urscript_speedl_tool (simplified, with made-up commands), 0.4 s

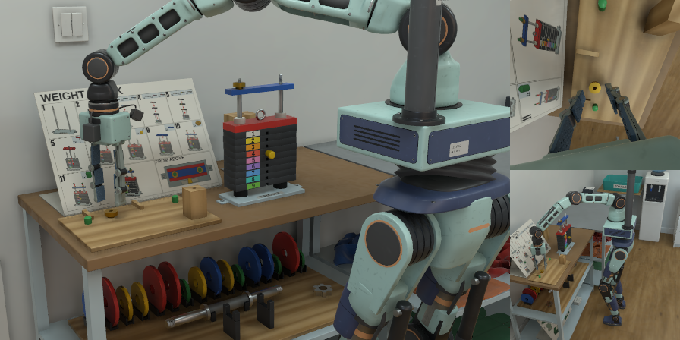R -323 448 1395, 0 100 0, 85 0 -52, 49. Base. Camera 502, 0 27 96, 100 0 0

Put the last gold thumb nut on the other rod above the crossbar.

speedl(in_tool([0.001, 0.000, 0.060, 0.00, 0.00, 0.00]), a=5)
rq_move(165)
set_base([0.000, 0.000, 0.000])
